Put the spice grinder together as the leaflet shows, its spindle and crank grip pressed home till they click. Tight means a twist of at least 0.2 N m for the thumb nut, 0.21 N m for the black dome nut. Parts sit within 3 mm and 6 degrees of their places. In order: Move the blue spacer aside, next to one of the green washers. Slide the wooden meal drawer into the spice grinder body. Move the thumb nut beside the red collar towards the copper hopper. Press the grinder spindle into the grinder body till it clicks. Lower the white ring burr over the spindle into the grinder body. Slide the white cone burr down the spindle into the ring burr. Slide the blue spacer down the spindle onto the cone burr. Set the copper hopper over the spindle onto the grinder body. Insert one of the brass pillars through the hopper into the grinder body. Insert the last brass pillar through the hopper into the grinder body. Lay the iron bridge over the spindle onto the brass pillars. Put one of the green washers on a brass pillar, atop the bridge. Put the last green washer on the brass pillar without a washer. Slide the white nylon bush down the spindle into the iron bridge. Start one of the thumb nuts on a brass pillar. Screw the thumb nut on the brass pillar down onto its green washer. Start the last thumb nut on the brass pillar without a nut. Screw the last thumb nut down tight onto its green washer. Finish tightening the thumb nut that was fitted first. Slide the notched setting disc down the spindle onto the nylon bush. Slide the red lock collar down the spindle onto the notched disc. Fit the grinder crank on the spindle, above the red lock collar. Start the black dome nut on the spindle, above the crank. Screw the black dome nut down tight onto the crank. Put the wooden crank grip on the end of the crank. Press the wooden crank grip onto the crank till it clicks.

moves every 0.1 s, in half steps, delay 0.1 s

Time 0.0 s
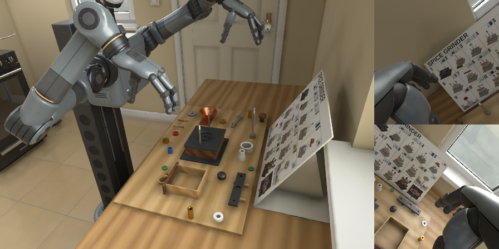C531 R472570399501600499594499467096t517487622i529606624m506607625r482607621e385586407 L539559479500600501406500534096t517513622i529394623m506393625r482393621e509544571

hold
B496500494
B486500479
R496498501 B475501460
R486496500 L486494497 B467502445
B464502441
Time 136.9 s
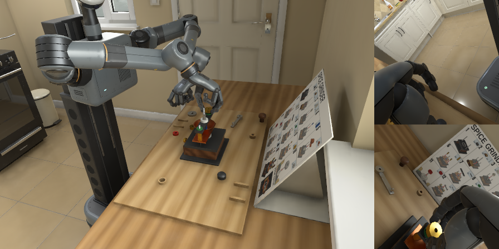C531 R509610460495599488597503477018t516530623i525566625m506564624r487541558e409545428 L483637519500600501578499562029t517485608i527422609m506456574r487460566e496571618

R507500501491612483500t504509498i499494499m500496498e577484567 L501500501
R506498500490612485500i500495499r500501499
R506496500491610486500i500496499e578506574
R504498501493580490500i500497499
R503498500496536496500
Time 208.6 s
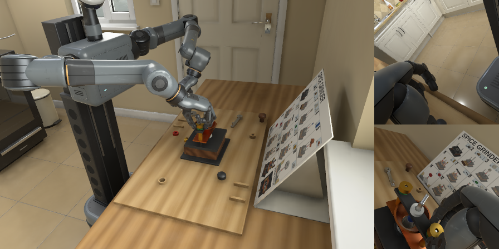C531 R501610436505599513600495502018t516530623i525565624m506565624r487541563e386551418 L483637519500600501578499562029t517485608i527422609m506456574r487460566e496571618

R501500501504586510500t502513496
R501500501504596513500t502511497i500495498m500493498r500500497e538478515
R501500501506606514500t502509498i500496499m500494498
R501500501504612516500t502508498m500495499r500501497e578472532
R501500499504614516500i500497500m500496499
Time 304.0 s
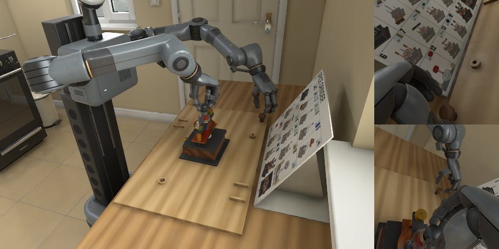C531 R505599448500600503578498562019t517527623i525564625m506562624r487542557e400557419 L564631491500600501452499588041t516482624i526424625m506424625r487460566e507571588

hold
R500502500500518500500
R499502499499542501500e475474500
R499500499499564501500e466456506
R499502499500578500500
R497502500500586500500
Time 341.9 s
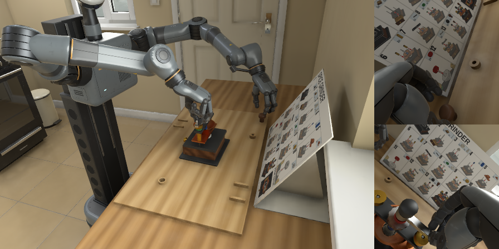C531 R501604434501600499596499473000t516539622i524554623m506553624r486543557e389538425 L564631491500600501452499588041t516482624i526424625m506424625r487460566e507570588

R506508500500492500500
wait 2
Rt502505499
R501506501t501500500i500503501m500502500r500499502
Rt501492501i501510502m500510501r500498506
R501502501501498501500t501486502i501514502m500514501r500499506
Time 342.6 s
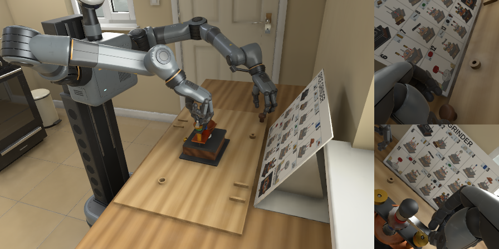C531 R502604434501600499597499477003t516538622i525558624m506556624r487541559e389539425 L564631491500600501452499588041t516482624i526424625m506424625r487460566e507570588

R503480503501492501500t501485502i501511501m500513501r500499506
R501460504500484500500t501486501r500499505
R501450507499466499500t500495500
R501456513500448500500t500499500i500501500
R503468514501438501500t500502500e510512496
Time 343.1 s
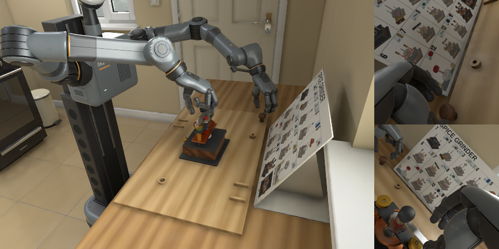C531 R502595436501600499600499501030t517523624i526569625m506569625r487540567e389539424 L564631491500600501452499588041t516482624i526424625m506424625r487460566e507570588

R504480513500434500500e517516494
R506488514500434500500
R504492516500436500500
R502496516500436500500
R503498514501434501500
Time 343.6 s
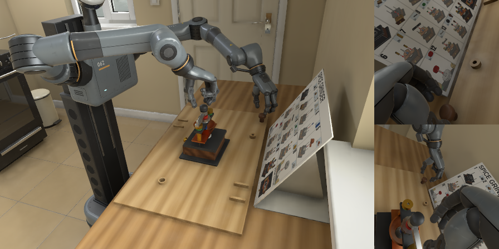C531 R503591440501600499582500558028t517524624i526569625m506569625r487540567e396545423 L564631491500600501452499588041t516482624i526424625m506424625r487460566e507570588

R503500514501434501500e555524507
R504502513500436500500e558520512
R503502514500436500500e561520518
R503502514499436501500e565522525
R503502514499436501500e568520531
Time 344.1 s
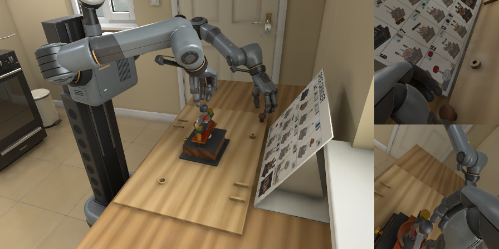C531 R504592443501600500534500594028t517524624i526569625m506569625r487540567e412552426 L564631491500600501452499588041t516482624i526424625m506424625r487460566e507570588

R504502516500436500500e568518536
R504502516500436500500e568514545
R503508514499438501500
R502522513499446501500
R501536510499456501500
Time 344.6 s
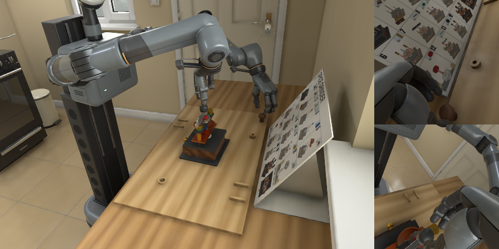C531 R505594447501600500478500598028t517524624i526569625m506569625r487540567e428557437 L564631491500600501452499588041t516482624i526424625m506424625r487460566e507570588

R501540504497476500500
R500536500497492500500
R497522497
hold
hold
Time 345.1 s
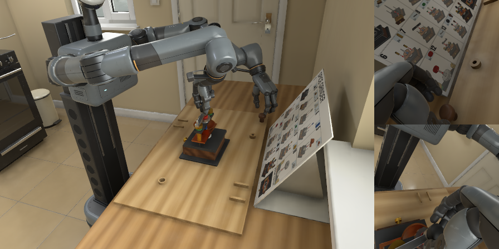C531 R505601447500600499467501594028t517524624i526569625m506569625r487540567e431560438 L564631491500600501452499588041t516482624i526424625m506424625r487460566e507570588

hold
R500498500501508499500t500502500i500498500m500499500
R500496500501522499500t500508498i500496499m500496498r500500499e481490482
R499498499500558500500t500502500i500498500m500498500r500501500
R497498500500592500500t500504500i500498500m500498500e410476434
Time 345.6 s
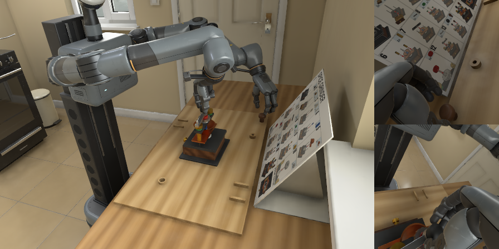C531 R505601447501600499479501598023t517527623i525567624m506567624r487540566e429559436 L564631491500600501452499588041t516482624i526424625m506424625r487460566e507570588

R496500501501608499500t501513497i500494499m500494499r500500498
R496498501501610499500t502522493i499489497m500490496r500500497e394458454
R497498503501610499500t502519493i499491497
R499498501501606499500t502515496i499491498m500490497r500500497e415444489
R499498501501596499500t502512496i499492498m500491497r500500497
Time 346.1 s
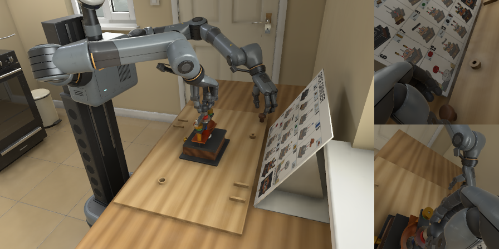C531 R504601448499600499577501564019t517530623i525566624m506566624r487541563e400547423 L564631491500600501452499588041t516482624i526424625m506424625r487460566e507570588

R500498503500588497500t502512497m500492497e455436520
R500498503500584497500t501509498i500494499m500494498r500500497e472430534
R499498501500580497500t501508498i500495499m500495498 L500500500
R499498501499580499500t501507498m500495499r500501497
R500498500499584501500t501506499i500496499m500496499
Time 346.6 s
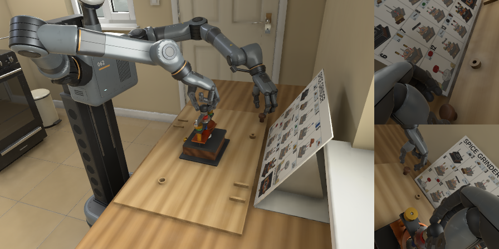C531 R505601449500600501600500493020t517530623i525566625m506567625r487541559e394532431 L564631491500600501452499588041t516482624i526424625m506424625r487460566e507570588

R500498500499594501500r500501498
R501498501499604499500t501505499r500501499
R503498500497610500500t501504499i500496499
R501498499497594500500i500497499e565478562
R500498500497552500500t500504499m500497499r500500501
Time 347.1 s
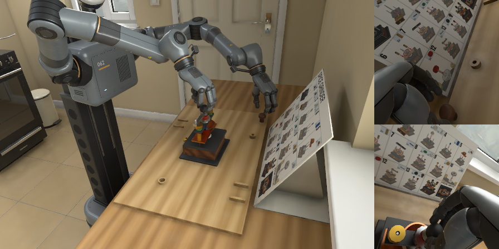C531 R505601449501600501556501417021t517528623i525566625m506566625r486542557e407524444 L564631491500600501452499588041t516482624i526424625m506424625r487460566e507570588

R499496501497516500500t500505499
Rt501506499
R499498499i500497499m500496498
R499498499500496500500t500504499i500498500m500498499
R500498500500490500500t500501500i500499500m500499500
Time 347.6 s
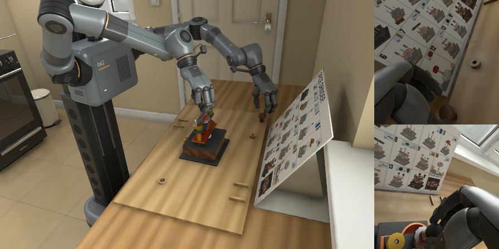C531 R505601449501600500551500414021t517528624i525566624m506566624r487542558e408523445 L564631491500600501452499588041t516482624i526424625m506424625r487460566e507570588

R500500500500470500500t500499500i500501500m500501500
R497502500500434500500t500498500i500502500m500502500
R497502500500422500500t500498500i500503500m500503500e450518454
R497500500500450500500t500498500
hold
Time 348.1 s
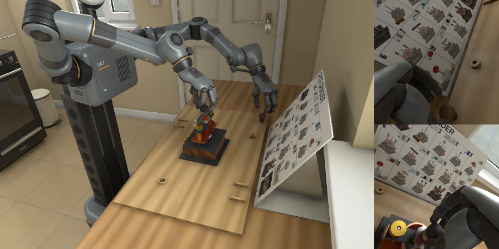C531 R505601448500600500583500445027t517526624i526569625m506569625r487542558e400526437 L564631490500600501453499588041t516482624i526424625m506424625r487460566e507570588

Rt500498500m500501500r500499502
R503500503500500500500r500499504 L501500504
Rt500505500i500496500m500495500r500498508
R499500499i499490500m500489500 L499500499
Ri500495500m500495500
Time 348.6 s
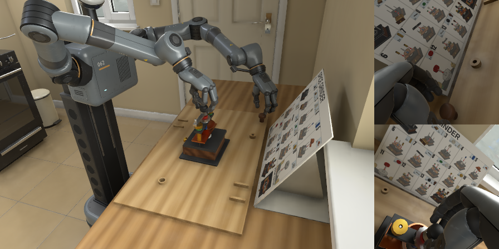C531 R505601449500600500584500446022t517527624i525566625m506566625r487540565e400526437 L564631491500600501452499588041t516482624i526424625m506424625r487460566e507570588

Rt500504499i500499500m500498499
Rt501518494i500493497m500492495r500500499 L500498500
Rt503530488i499486495m500486493r500500497
R500500500500510500500t504535485i499483494m500482492
R500500500500536500500t503532486r500500497
